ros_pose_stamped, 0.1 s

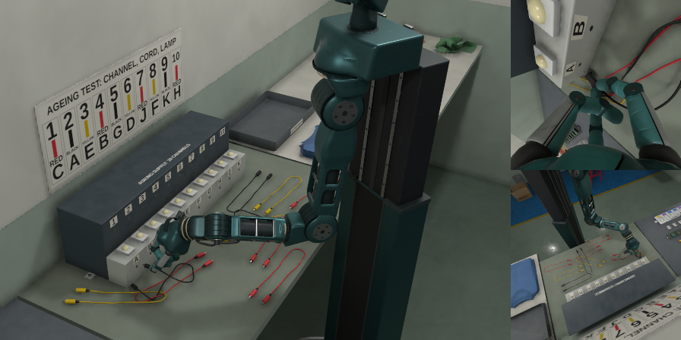R 473 -222 850, 45 -29 -85, -34 82 -46, 15, tips 0 30 106, 9 5 150, -7 4 149. Base. Camera 974 1042 2009, -46 -71 -53, -85 53 3
pose: {position: {x: 0.4735, y: -0.2221, z: 0.8504}, orientation: {x: -0.221, y: 0.935, z: -0.198, w: 0.192}}
gripper: {position: 0.0153}
thumb: {thumb_x: 0.0000, thumb_y: 0.0299, thumb_z: 0.1063}
index: {index_x: 0.0087, index_y: 0.0050, index_z: 0.1496}
middle: {middle_x: -0.0068, middle_y: 0.0039, middle_z: 0.1492}
base: {forward: 0.0000, left: 0.0000, turn_left: 0.000}

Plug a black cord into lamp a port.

pose: {position: {x: 0.4737, y: -0.2222, z: 0.8503}, orientation: {x: -0.221, y: 0.935, z: -0.198, w: 0.192}}
gripper: {position: 0.0128}
thumb: {thumb_x: 0.0000, thumb_y: 0.0294, thumb_z: 0.1058}
index: {index_x: -0.0057, index_y: -0.0031, index_z: 0.1399}
middle: {middle_x: 0.0070, middle_y: -0.0044, middle_z: 0.1394}
